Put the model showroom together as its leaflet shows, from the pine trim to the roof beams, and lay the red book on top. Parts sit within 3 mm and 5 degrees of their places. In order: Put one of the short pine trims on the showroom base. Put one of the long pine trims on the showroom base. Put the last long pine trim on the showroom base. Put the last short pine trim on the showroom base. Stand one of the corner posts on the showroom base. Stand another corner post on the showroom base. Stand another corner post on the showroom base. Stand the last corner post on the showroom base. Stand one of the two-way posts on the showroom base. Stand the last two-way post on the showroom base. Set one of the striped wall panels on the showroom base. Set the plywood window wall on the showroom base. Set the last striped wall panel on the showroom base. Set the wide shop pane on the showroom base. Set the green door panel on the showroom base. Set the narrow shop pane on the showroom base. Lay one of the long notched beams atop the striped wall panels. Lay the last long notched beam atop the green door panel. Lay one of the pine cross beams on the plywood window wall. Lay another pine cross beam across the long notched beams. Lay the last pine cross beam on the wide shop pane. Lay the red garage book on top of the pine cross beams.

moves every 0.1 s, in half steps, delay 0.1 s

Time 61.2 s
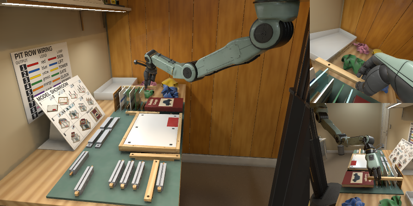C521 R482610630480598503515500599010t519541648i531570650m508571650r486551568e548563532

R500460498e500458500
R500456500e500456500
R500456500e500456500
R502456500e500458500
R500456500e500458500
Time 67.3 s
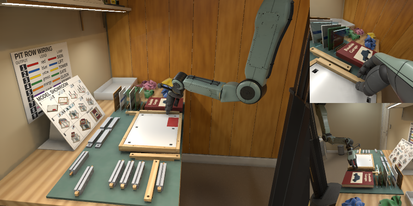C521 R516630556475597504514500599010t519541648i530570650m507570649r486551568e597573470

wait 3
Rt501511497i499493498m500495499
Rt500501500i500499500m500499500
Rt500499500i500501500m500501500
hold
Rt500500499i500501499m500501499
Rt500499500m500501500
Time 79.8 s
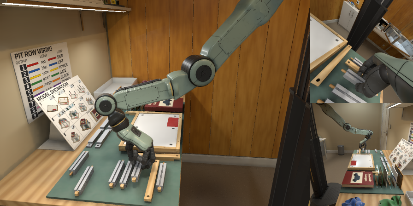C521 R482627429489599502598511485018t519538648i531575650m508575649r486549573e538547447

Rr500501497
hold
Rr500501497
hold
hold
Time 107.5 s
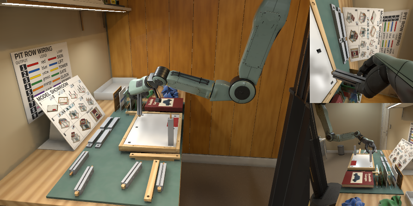C521 R476601544502557582400497504018t520537648i530574650m508573649r487551567e587572470

R505518536516498498500
R502518516508498499500
R501510504t502522493i498488496m500491497
Rt501517495i499490497m500493498
hold
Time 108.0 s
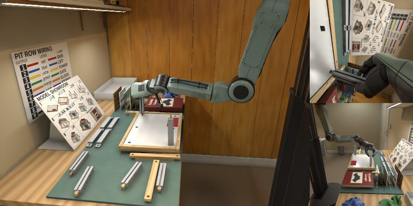C521 R477604551502548588400498503019t520537648i530575650m508574649r487551567e587572471

hold
Rm500492497
hold
hold
R500504500
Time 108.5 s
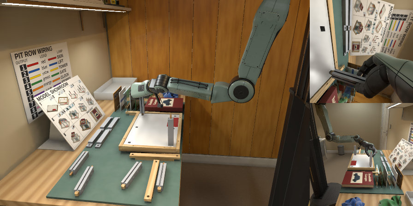C521 R477604551502548588400498503019t519536648i531574650m509574650r487551567e587572470

R500508502502502502500
R500508502
R500506500
R500506500
R500506500
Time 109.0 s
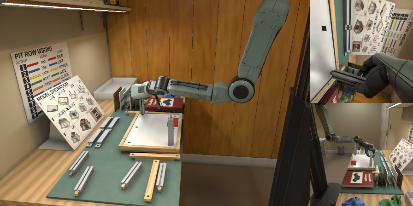C521 R477606551502547588400497504019t519536648i531574650m509574650r487551567e587572470

R500506500
R500506500
hold
hold
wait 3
R502504500
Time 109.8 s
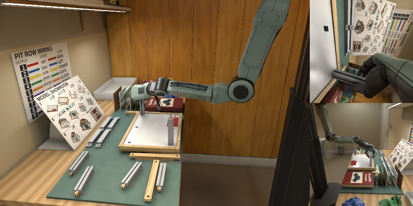C521 R477607551502547588400497504019t519536648i531574650m509574650r487551567e587572471

R502508500t502513497i499493498m499494498
R500506500t501505499i500498499m500498499
R500502500t500500499i500501500m500501500
Rt500500499
Rt500499500i500501500m500501500
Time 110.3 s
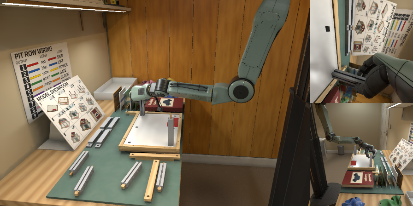C521 R478609551502547588400497504022t519534648i531576650m509575650r487551567e587572470

Ri500501500m500501500
Rt500498500i500503500m500503500
Rt500494500i500507500m500508500r500499504
Rr500497507
Rt500497500r500498509
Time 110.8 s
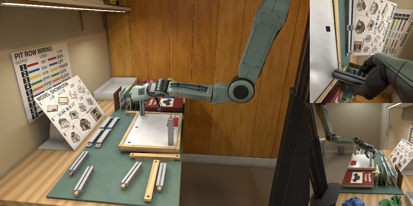C521 R478609551502547588400497504034t519529648i531582650m509583650r487550571e587572470

R500498498r500499507
R498492490r500500505
R499486480498500502500
R500480462494500503500r500500502
R500480445490502502500t500500501i500499501m500498500
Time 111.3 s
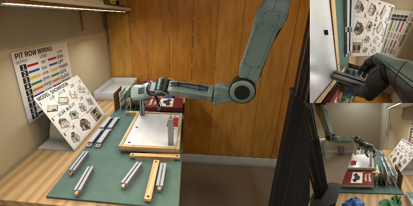C521 R477606546502549587400496504036t519529648i531583650m509584650r487549579e588572469

R497490430483502505500t501501500i499499500
R498502419475504506500t501506499i499497499m499496499r500500498
R499510411469504507500t500501500i500499500m500499500r500499500
R496514410465504509500i500501500m500501500r500500501
R498516409463504510500
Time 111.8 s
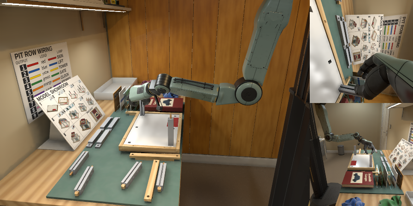C521 R477607523500569573401491508032t519531648i531582650m508581650r487548579e592573466

R498516407463504508500
R498518407465504507500
R498518409465504509500
R498518409463504510500
R498518409463504508500
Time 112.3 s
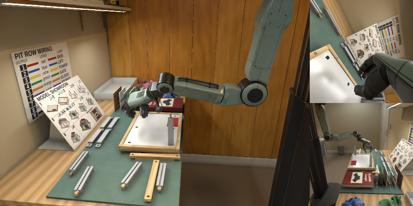C521 R477613496496589546402487516033t519530649i530583650m508583650r487549580e595573464

R498518409463504508500
R498518409463504510500
R498520409463504510500
R498520409463504510500
R499520411463504508500
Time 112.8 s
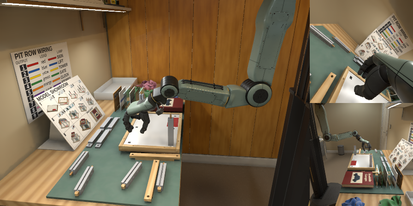C521 R476618470489598514404486524033t519530649i530583650m508583650r487549580e598573463

R499520411463504508500
R498522409463504510500
R500522409463504510500
R501522411463504510500
R499522415465504509500
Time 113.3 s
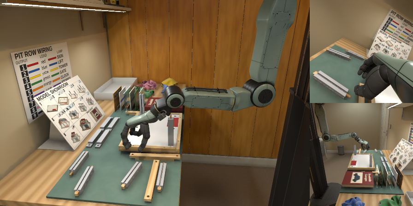C521 R476624443481596482406488533033t519530649i530583650m508583650r487549580e601574463

R499526425469502509500
R499528441475502506500
R501526464484502504500
R500520484492500503500
R501512496
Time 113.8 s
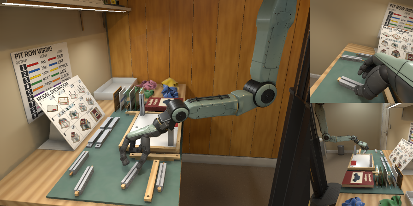C521 R476630429476590464407490536033t519530649i530583650m508583650r487549580e602574463

hold
hold
R500506502
R500514502
R498518500
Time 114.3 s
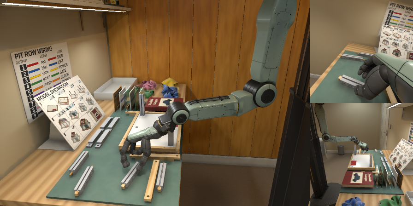C521 R476632429476590464407490536033t519530649i530583650m508583650r487549580e602574463

R498520500
R500522502
R500520502
R500518500
R500514500
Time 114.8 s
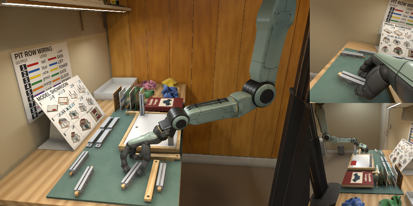C521 R476638429476590464407490536033t519530649i530583650m508583650r487549580e601573462

hold
hold
Rt500501500i500499500m500498500
Rt500504500i500496500m500495500
Rm500495500
Rt499504500i500496500m500495500
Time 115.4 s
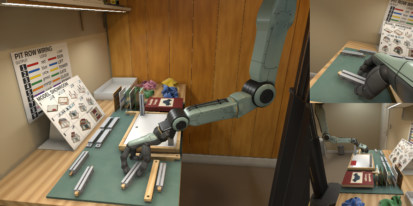C521 R476638429476590464407490536029t520532649i530580650m508579650r487549580e601573462

Rt499504500i500496500m500495500
Rt499504500i500496500m500495500
Rt499504500i500496500m500495500
R502496500t500504499i500499500m499498499r500500499
R502486500t501514496i499494498m499493497r500500497
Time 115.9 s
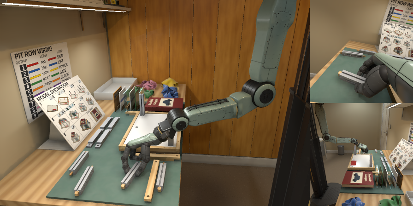C521 R476638429476590464407489536021t520535649i531576650m509575651r487549580e601574462

R500470498t502524492i499490497m499489495r500500496
R500460500t502519494i499491497m500491496
R500464500t502519494i499490497m500490496r500500497
R500472500r500500497
R500484500r500500497
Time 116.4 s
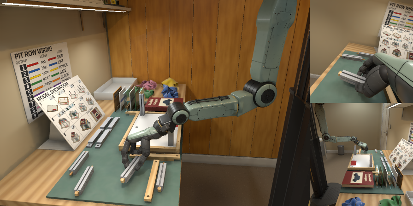C521 R476630429476590464407489536019t520537648i531575650m509574650r487549575e602574463

Rr500500497
Rr500501497
hold
Rr500501497
hold
hold
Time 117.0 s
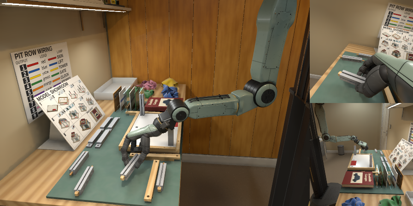C521 R476629429476590464407490536019t520537648i531575650m509574650r487550570e602574463

R506490513501504496500r500501498
R510480529504508489500
R517468546509512482500
R523458559515516478500t502521493i498489497m499489496r500501500
R527454569516518475500t502524492i498488496m499488495
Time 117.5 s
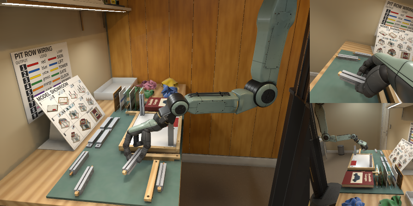C521 R479624437482594470410496542019t520537648i531575650m509574650r487551567e602574463

R527456573516518473500t503527490i498486495m499487494
R525460573516518471500
R525462573518520471500
R525464573518520471500i498487496
R525468573518520471500
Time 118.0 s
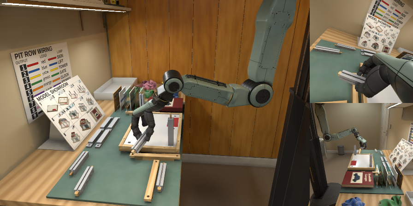C521 R487613458502599486420510559018t520537648i531575650m509574650r487552568e595573462

R527474573516518471500
R528482575516518471500
R526490575518520471500
R526496575518520471500
R526500575518518471500
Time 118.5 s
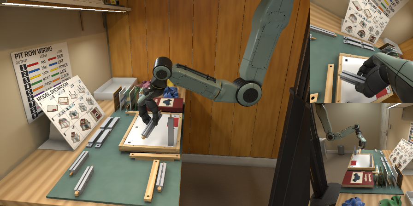C521 R496608479526597498436519575018t520538648i531575650m509574650r487552568e584571463

R526502575518518471500
R526500575518520473500
R526500575518520473500
R528502577518518471500
R526502577518518471500
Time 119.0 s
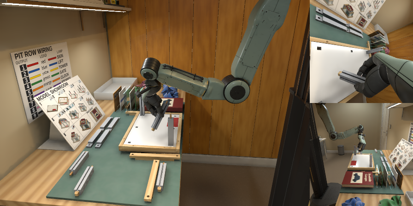C521 R504608500550586505456521588018t520538648i531575650m509574650r487552568e574569466

R526502577518518473500
R528504575516518473500
R528504577516518473500
R526502579518518473500
R526504579518518473500
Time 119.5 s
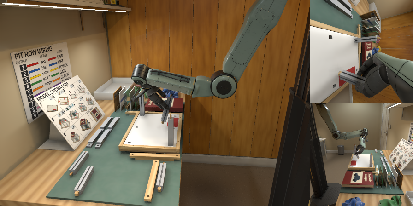C521 R513608521571570505478515596018t520538648i531575650m509574650r487552568e564564473

R528506577516518473500
R527504573516516475500
R524504567514516476500
R521510559513514480500
R518514552512510484500
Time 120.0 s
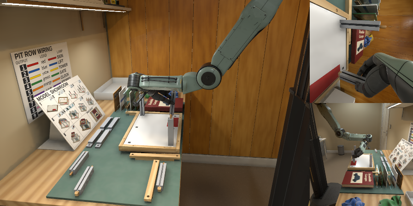C521 R520609540587550500498504600018t520538648i531575650m509574650r487552568e552556483

R512516537508506489500
R505516519505502493500
R501512506502500498500
Rt502525491i498486495m498487495
Rt501518495i499490497m499491497
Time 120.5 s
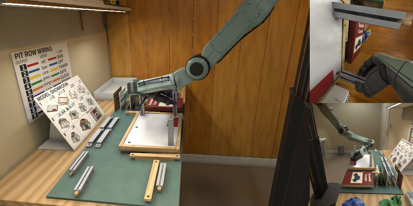C521 R523612547590543498503499600018t520538648i531575650m509574650r487552568e546551487

hold
hold
R502502500498500502500
R502504500499498504500
R502504500
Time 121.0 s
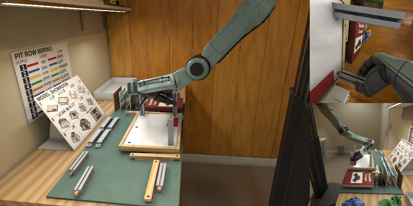C521 R523613547590544498502500600019t520537649i531575650m509574650r487552568e547552487

R502506500498500500500
R500506500
R498506502
R500508500t502522493i498489497m499490496
R500506500t503524492i498487496m499488495
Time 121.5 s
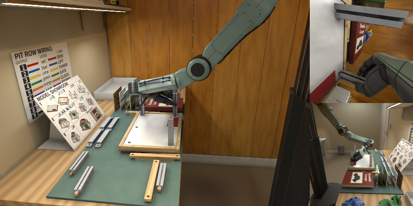C521 R523614547589545498502501600019t520537649i531575650m509574650r487552568e547552487

R500502500t502519494i498490497m499491496
hold
hold
hold
hold
R500506500
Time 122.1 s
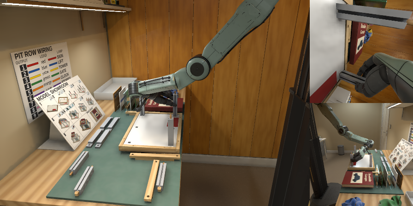C521 R523615547589545498502501600019t520537649i530575650m508574650r487552568e546552487

R500510500t501514496i499493498m500493498
Rt500505499i500497499m500498499
Rt500499500i500501500m500501500
hold
Ri500501500m500501500
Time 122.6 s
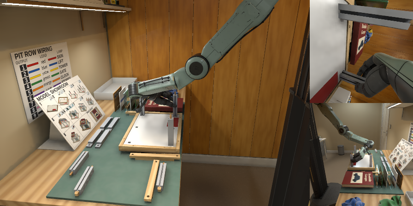C521 R523616547589545498502501600022t520535649i530576650m508575650r487552568e545551488

Rt500499500i500501500
Rt500497500i500503500m500503500
Rt500493500i500506500m500508500r500499503
Ri500506500r500499506
Rt500497500r500499506
Rr500499507
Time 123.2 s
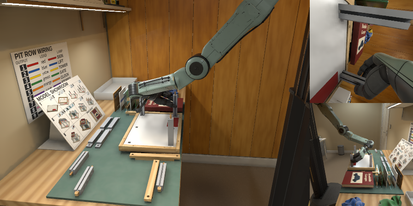C521 R523616547589545498502501600036t520528649i530583650m508583650r487551572e546551488

Rr500499505
R498500500r500498505
R490494500
R479486497
R466480489496498503500
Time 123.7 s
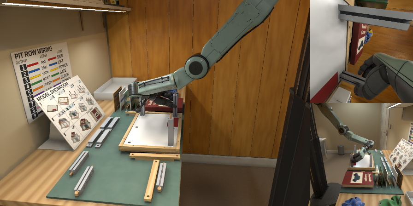C521 R522615547589545498502501600036t520529649i530584650m508584650r487548579e543549488

R456478476493494507500t500501500i500499500m500499500
R449486455490488512500m500498500
R450496437486482516500t500501500
R448502425483480521500i500499500
R447506419481478521500
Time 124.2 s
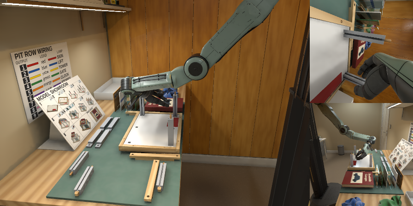C521 R508612536584554503490510599034t520529649i530583650m508582650r487548580e546553480

R447506417479478521500
R447508419479478523500
R447508419479478523500
R447508419479480521500
R447508419479480521500
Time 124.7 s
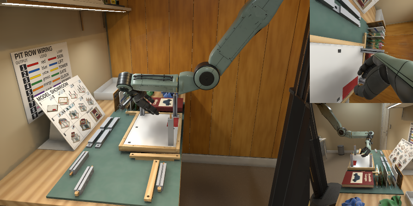C521 R493615513570571508466523591033t520530649i530582650m508582650r487548580e551558470

R447508419479478523500
R447508421479478523500
R447508421479478523500
R447508421479478523500
R446508421479480523500
